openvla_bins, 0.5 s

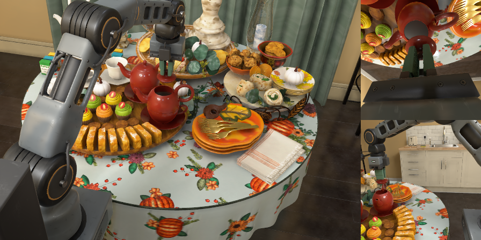R -41 -154 1227, -4 78 62, 98 15 -12, 12. Camera 1634, 5 -78 -62

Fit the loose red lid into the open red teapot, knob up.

124 123 136 127 127 129 0
